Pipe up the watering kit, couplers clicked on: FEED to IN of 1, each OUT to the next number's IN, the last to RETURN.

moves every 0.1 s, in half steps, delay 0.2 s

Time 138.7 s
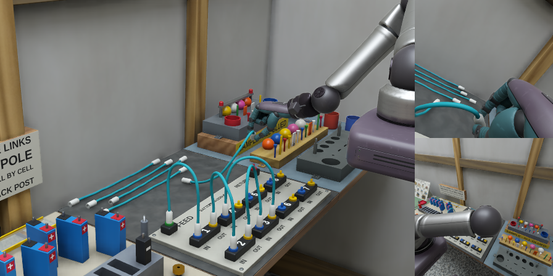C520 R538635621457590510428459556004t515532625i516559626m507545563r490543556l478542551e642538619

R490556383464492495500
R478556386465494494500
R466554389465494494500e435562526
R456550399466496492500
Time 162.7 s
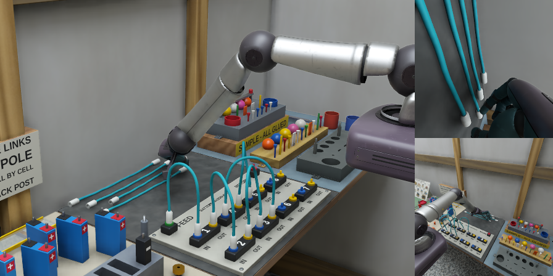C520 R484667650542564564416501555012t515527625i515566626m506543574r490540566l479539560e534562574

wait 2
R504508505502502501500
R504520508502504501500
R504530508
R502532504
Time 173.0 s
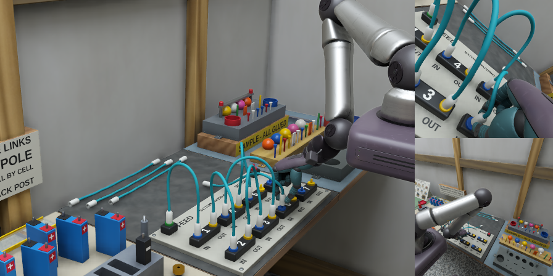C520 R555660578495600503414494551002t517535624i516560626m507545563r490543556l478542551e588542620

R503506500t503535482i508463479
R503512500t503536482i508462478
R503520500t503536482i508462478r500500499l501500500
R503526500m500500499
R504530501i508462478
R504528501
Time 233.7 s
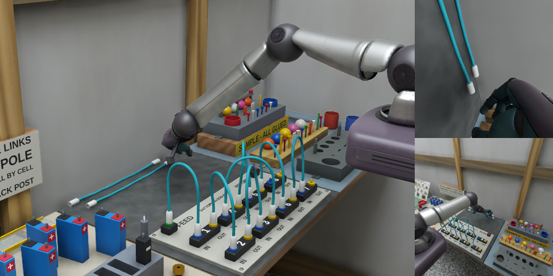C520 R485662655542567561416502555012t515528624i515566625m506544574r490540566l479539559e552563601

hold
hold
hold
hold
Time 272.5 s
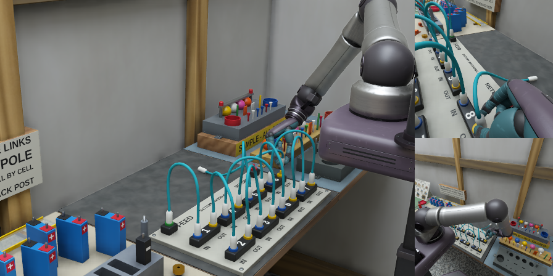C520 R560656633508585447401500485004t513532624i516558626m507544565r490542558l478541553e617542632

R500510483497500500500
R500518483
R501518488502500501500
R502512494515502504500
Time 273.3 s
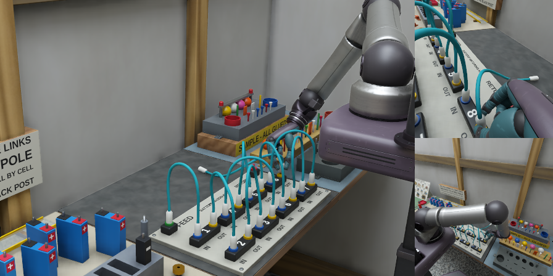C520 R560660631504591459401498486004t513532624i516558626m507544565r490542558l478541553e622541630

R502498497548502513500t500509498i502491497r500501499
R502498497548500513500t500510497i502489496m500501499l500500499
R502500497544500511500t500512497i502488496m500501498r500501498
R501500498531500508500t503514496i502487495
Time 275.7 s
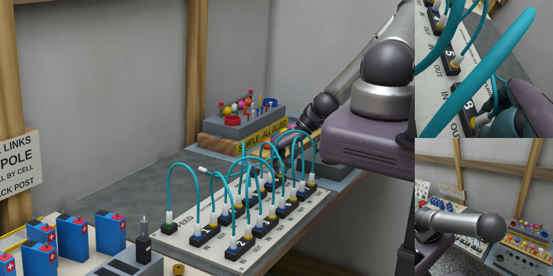C520 R560663632494600500401494485001t513534624i517557625m507545563r490543556l478541551e640543624

hold
hold
hold
hold
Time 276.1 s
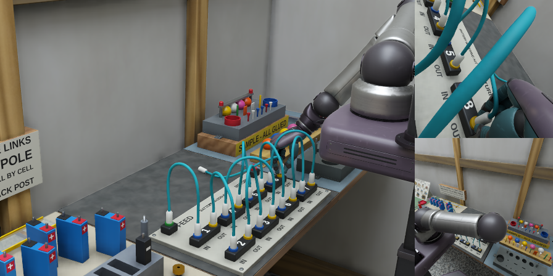C520 R560663632494600500401494485001t513534624i517557625m507545563r490543556l478541551e640543624

hold
hold
hold
hold
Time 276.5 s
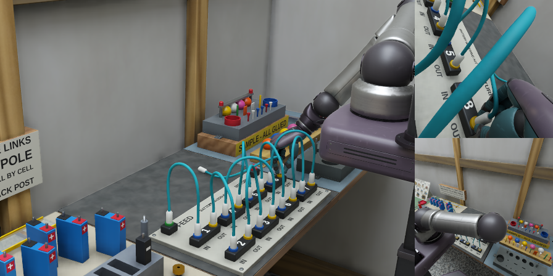C520 R560663632494600500401494485001t513534624i517557625m507545563r490543556l478541551e640543624

hold
hold
hold
hold
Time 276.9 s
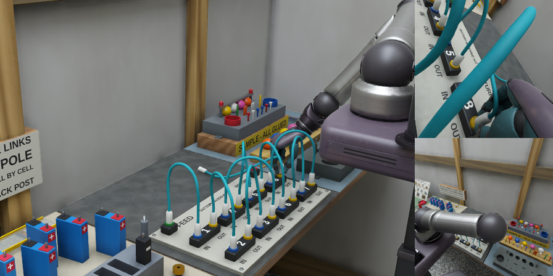C520 R560663632494600500401494485001t513534624i517557625m507545563r490543556l478541551e640543624

hold
R500506500t506536482i507464479
R500500500497500498500t504525490i504476488m500499503r500499502l501500501
R497486498482498497500t502507498i500495497m500499504r500498506l501498505
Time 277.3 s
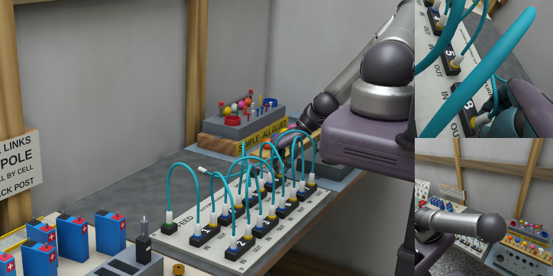C520 R560663632494600500401494485001t513534624i517557625m507545563r490543556l478541551e640543624

R495474496471498496500t502496501i499506500m499499510l501498508
R494474495472498497500t502495501i499507500r500499507
Ri499506500
Rt501498500i499503500m500500502r500499503l500500502
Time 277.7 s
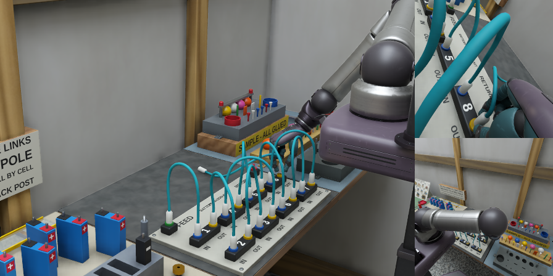C520 R560661631495599489401494485006t514531624i516561625m506543570r490541562l479539557e637540625

Rt500500499i499500500m500500501
Ri500499500r500500501
Rt500501500
hold
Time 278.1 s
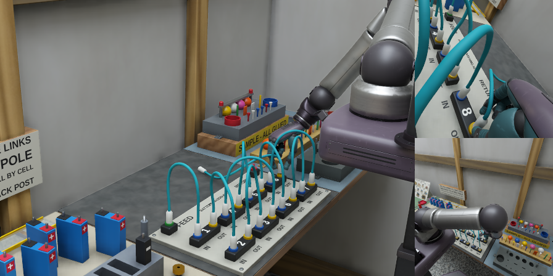C520 R560659631496599485401494485010t515529624i515564625m506544574r490540566l478539560e634538625

hold
R500500497
hold
hold
R498500499
R500500500
hold
R500500500
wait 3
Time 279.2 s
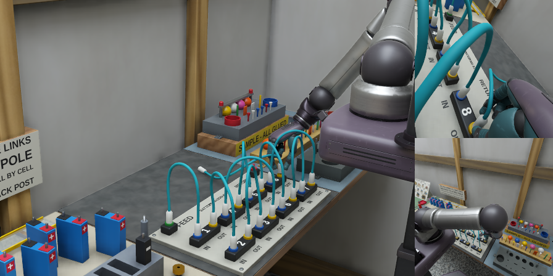C520 R559660631496599485401494485009t515530625i515564625m506544574r490540566l478539560e634539625

Rt499500500
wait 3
Ri500496500
hold
Rt500501500i500496500
Ri501496500
Ri501496500
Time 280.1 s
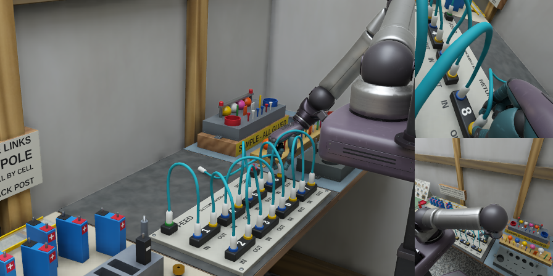C520 R559660631496599485401494485007t515529625i516560625m506544574r490540566l478539560e634539626

Rt500502500i500498500
Rt501508498i501494498m500500499r500500499l501500499
Rt501513497i502490497m500500497r500500497l501500497
hold
Ri501490497m500500497r500500497l501500497
R503498500499500502500t501512497i501489496m500500497r500500497l501500497
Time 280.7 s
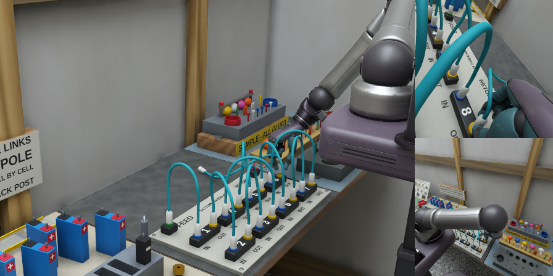C520 R559660631496599485401494485004t515531625i517558626m506544572r490540564l479539558e634539626

R506500502498500503500i501488496m500500497r500500497
R508500506496500505500t501513496m500500497r500500497l500500498
Rm500500497r500500497l500500498
Rt501514496i502486495m500500497l500500498
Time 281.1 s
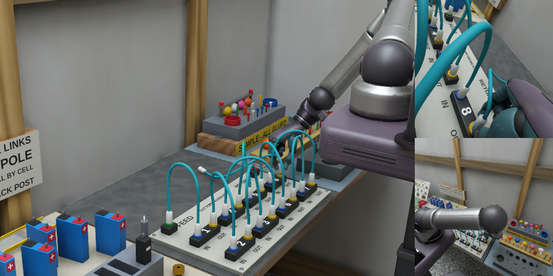C520 R560660631495599484401493485004t515532625i516558626m506544569r490540561l480539555e634539625

Rt501515495i503484494m500500497r500501498l500501498
Rt501517494i503483493m500500497
Rt501518494i503481493m500501498
R503502500t503528488i505472486r499502499l500501500
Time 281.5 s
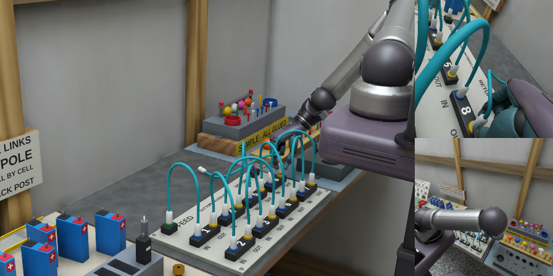C520 R560660632494598483401491485003t516533624i516558626m506544565r490540558l479540553e635540625

Rt505540479i509461476
R504506501t505541478i509460475l500501499
R504514501r500501499
R502522501
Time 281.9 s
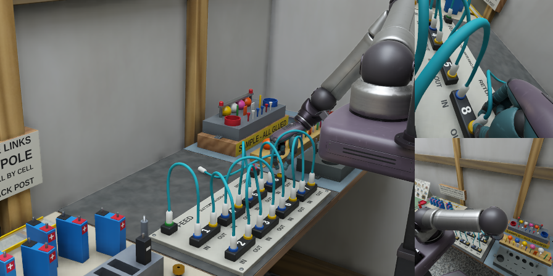C520 R560660632494598483401491485002t516534624i516558626m506545563r490542557l478541552e635540625

R502528501t505540478i509459474
R502530501
hold
hold
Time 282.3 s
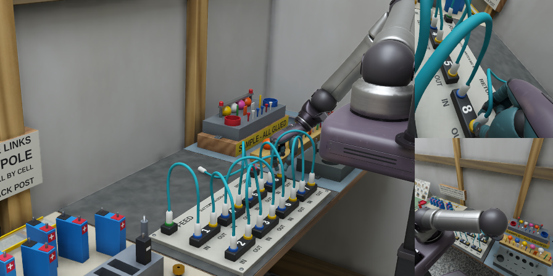C520 R560661632493598483402491485001t516536623i516559626m506545563r490543556l478541551e636542626

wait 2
R499510502t504536481i508460477m500500499
R499504502t502529487i506467483r500501499
R498496499t501522492i504474489l500501499
R500488497t501517494i503479492
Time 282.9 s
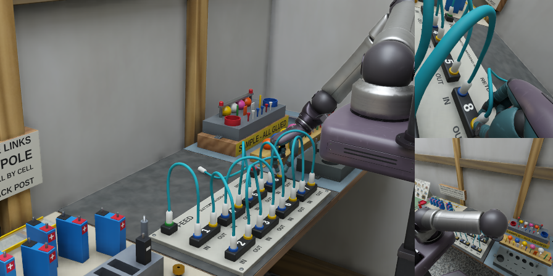C520 R561662632493598483402491485001t516536623i516559626m506545563r490543556l478541551e636543626

Rt500514496i502482494
Rt500512497i502484495
Rt500511497i502486496l500499501
Ri502487496
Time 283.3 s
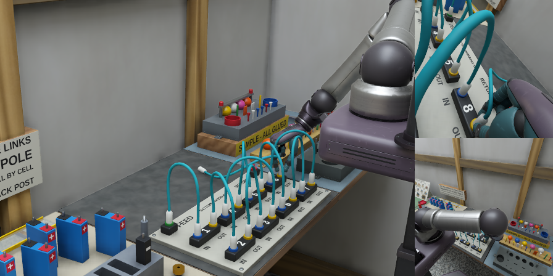C520 R560661631494598483401492485003t516534624i516559626m506545562r490543555l478542550e636541625

R501494498t500511497i502488496
Rt500510497m500500501r500500501
Ri502489497r500499501l501500501
Rt501509498m500500502r500499501
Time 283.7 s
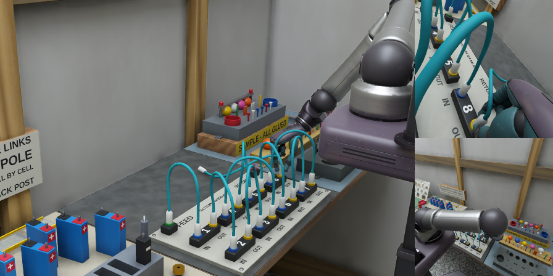C520 R560661631494598483401491485004t515533625i516559627m506545562r490544555l478542551e636541625

Rt500509498r500499501
hold
Rm500499501r500500501l501499501
hold
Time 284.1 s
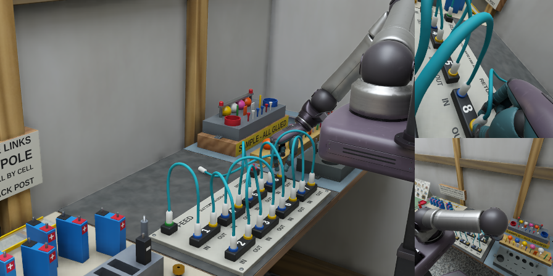C520 R560661632494598483401491485004t515533625i516559627m506545564r490542557l478542552e636541625

hold
Rm500500501r500500501
hold
hold
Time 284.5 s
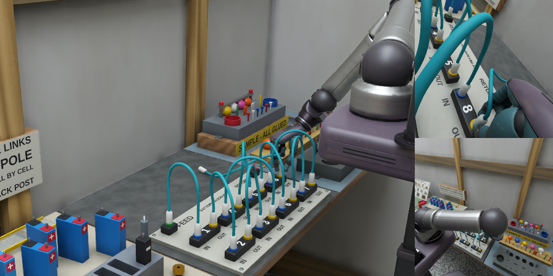C520 R560661631494598483401491485003t515533625i516559627m506544565r490542558l479541553e636541625

hold
hold
hold
hold
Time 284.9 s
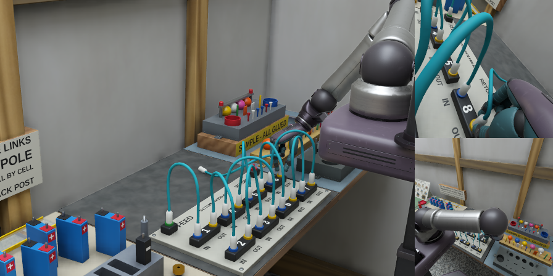C520 R560661631494598483401491485003t515533625i516559627m506544566r490542559l479540553e636541625

hold
hold
hold
hold
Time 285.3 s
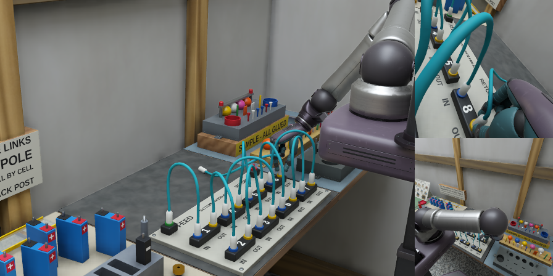C520 R560661631494598483401491485003t515533625i516559627m506544566r490542559l479540553e636541625

R500486503509496502500i501489497l500500501
R498476509515494504500t500505498i501494497m500500502r500499502
R494458525525490506500t500499499i500501498m500501504r500498504l500499504
R486442542531488508500t499495499i499506499m500501505r500499503l500499503
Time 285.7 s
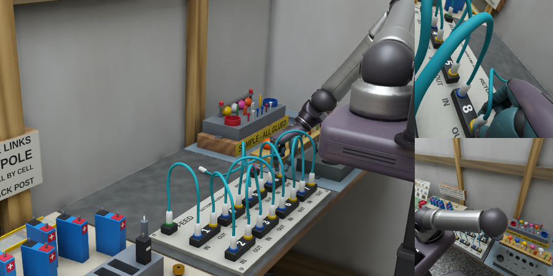C520 R560661632494599484402491485003t515533625i516559627m506544566r490542559l479540553e636541625

R470434560534486511500i499508500
R450438570536486512500i499506500m500500502r500500502l500500502
R424458571536486512500m500500502
R404480561537486510500r500500502
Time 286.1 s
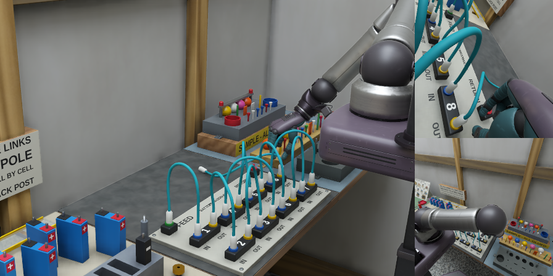C520 R558652638490599500403490477010t515529624i515564626m506545571r490541562l478539556e639536622

R389502544537486510500m500499501r500500502l500500502
R382518531537486510500m500499501
R378528519536486512500l501500501
R378536509536486512500m500499501
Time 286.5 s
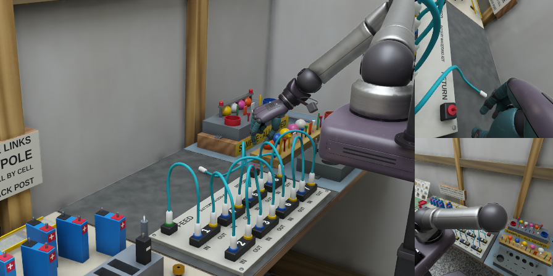C520 R543647651483596520406490467012t515528624i515566625m506545573r490541565l478539558e633538625

R380538497536486512500
R381542488537486510500
R393546480537486510500
R409554474537486510500
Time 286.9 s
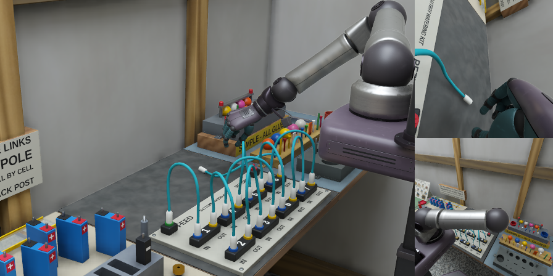C520 R519654654473588540411493455012t515528624i515566625m507544574r490541565l479539559e620554633

R440556477534486511500
R466554482532488511500
R487536490522492507500
hold
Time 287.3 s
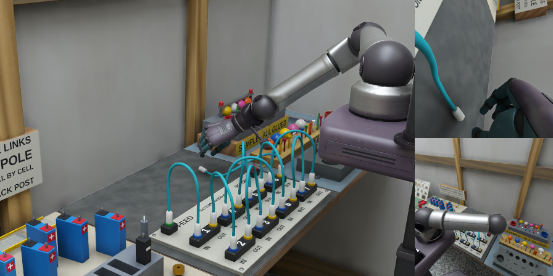C520 R504662652465577553415498448012t515528624i515566625m507544574r490541565l479539559e615567635

hold
hold
R502522497500502503500
R504544495504502505500
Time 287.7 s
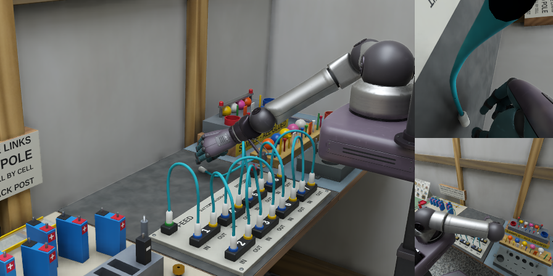C520 R502666651461571559417500445012t515528624i515566625m507544574r490541565l479539559e616576634

R504552495
R502538497
R501520498
hold
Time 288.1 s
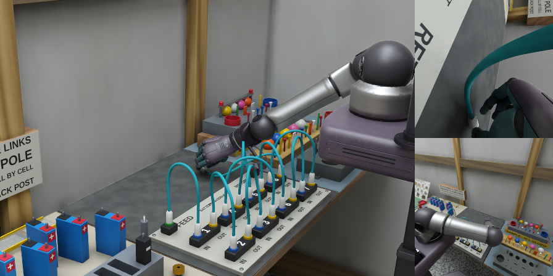C520 R503672651460569560416499446012t515528624i515566625m507544574r490541565l479539559e618584632

hold
Rt501500500
hold
Rt501505500i500496500
hold
Ri500495500
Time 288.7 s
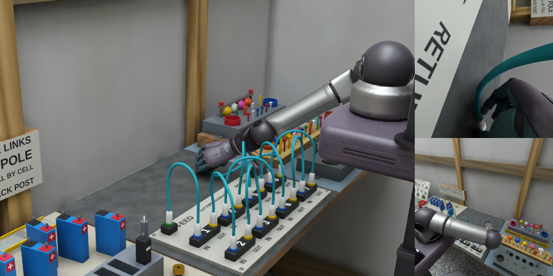C520 R503674651460569561416499446012t514528624i515566625m507544574r490541565l479539559e618587631

Rt501504500i501494500
Rt501504500i501494500
R503502500t501504500i501493499
Rt501500500i501495499
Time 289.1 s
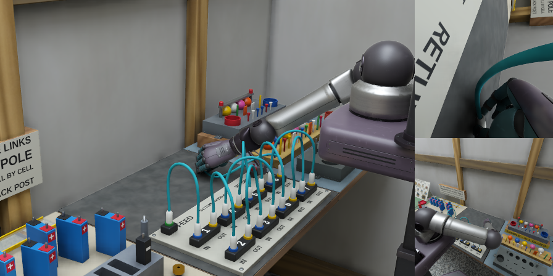C520 R503674651460569561416499446006t514532624i515563626m507543574r490541565l479539559e618587631

Rt501505498i502491497m500500499
Rt501510496i502486495m500500497r500500497l500500497
Rt502514495i503483494
R503500500m500500497r500500497
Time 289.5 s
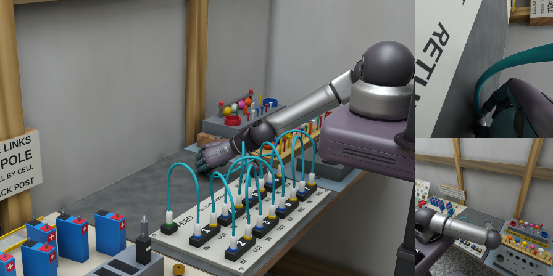C520 R503674651460569561416499445004t515534624i515562626m507543574r490541565l479539559e618587631

R501490498496502492500m500500497r500500497l501500498
R501474498491504486500m500500497l501501498
R501444498484506475500m500500497r499500497l501501498
R506416499478508469500t501509498i502489497m500500497r499500497l500500498
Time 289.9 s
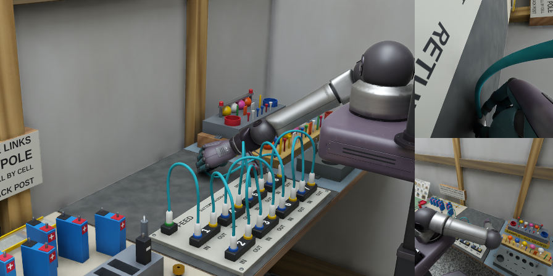C520 R503674651461569560416499446002t515535624i516560626m507544570r490541562l479540556e618586631

R511388498474512465500t501508498i501491497m500500497l500500498
R518372496471514466500t501510497i501490497m500500497r500501498l500500498
R526362492467516468500t501512496i501488496m500500497r500501498e400278430
R533362490464516471500t501513496i502487496m500501498l500501499e418306413
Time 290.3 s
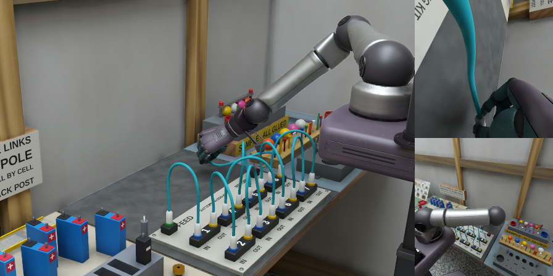C520 R504660651478583551414508450003t515534624i516560626m507544566r490540558l479540553e597545634

R539364484462518474500t502515495i503486495m500501498r500501499l500501499e440336407
R548372479461518476500
R563386470460518477500r500502499l500501499
R577404460457516480500i501486495
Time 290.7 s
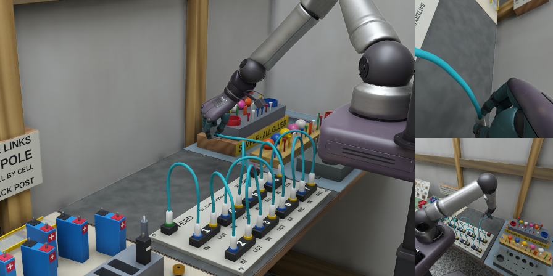C520 R510640649495593537412513455003t515534624i516560626m507545563r490541557l478541552e588520623

R593444452456516482500
R602488454454516485500
R593546470454514488500
R575588494454514491500
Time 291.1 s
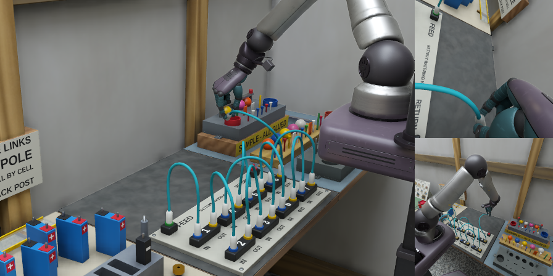C520 R522623642509599514409513461003t515534624i516560626m507545563r490543556l478542551e589504611

R552618514453512492500t502511496i502488496
R538626526453512492500t502507498i501492498
R527618530454510495500i501494498m500500501r500500501l501499501
R520602530455510496500m500500502r500499501
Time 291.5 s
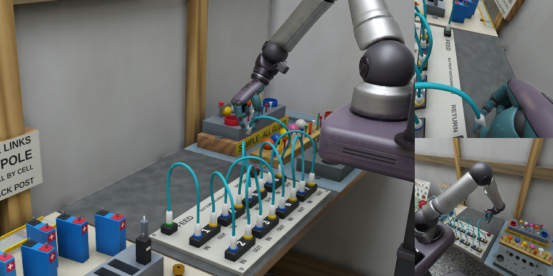C520 R536634638515598485406509466003t515534624i516560626m507545563r490543556l478542551e593514620

R516578525458508499500t501507498
R511554518464506501500r500499501l500500501
R507530508477504500500
R503512502t500506498
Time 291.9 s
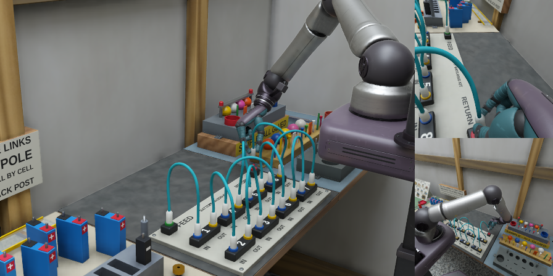C520 R540653643516589458405503470004t516534624i516561626m507545564r490542557l479541552e591539632

hold
hold
hold
R501502496
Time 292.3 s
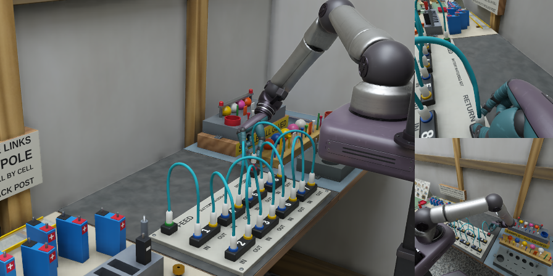C520 R540656644515585449404500471004t515534624i516560626m507545564r490542558l478541552e591548634

R502506491
R502514491
R502516494502500501500
R502512497515500506500
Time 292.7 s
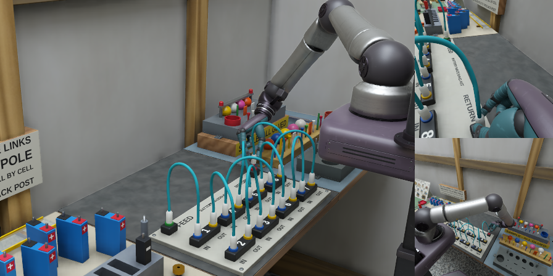C520 R540657643515585449404500471004t515534624i516560626m507545564r490542558l478541552e591548634

R502504497529502512500
R504500495540502517500t499508498i501492498e537444490
R504500495544502518500t499509498i502490497r499501499l500500499
R504500495544502518500t499510498i502488497m500500499
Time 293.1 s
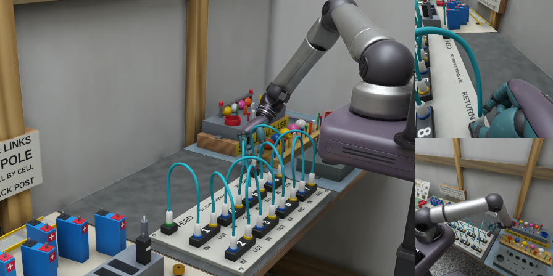C520 R540659643511590457404498472004t517534624i516561626m507545564r490542558l478541552e593547634

R504500495544502518500t499511497i502487496
R504502495546502519500t499513496i502485495
R505502496544500518500r500500499
R504502498530500513500
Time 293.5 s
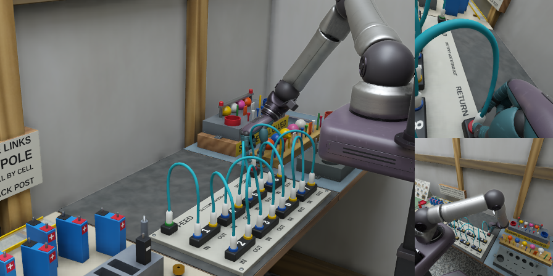C520 R540659643500598481404495472003t517534624i516560626m507545564r489543557l478541552e601538632

R503500500517500508500t500513496i502485495m500500499
hold
hold
hold
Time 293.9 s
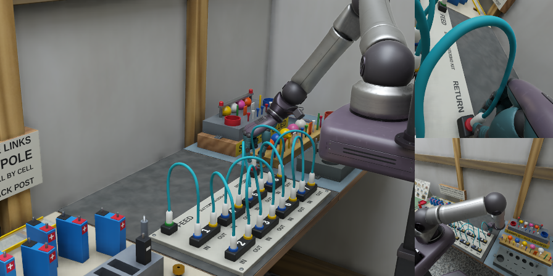C520 R540659643493600497404493471003t517534624i516560626m507545563r490543556l478541551e611537631

R502502501t501523491i504475489m499500501
R503506500t503535482i507464480r500500501
R503512500t504538480i508462478
R503520500r500501500
R501526498i508462478m500500499
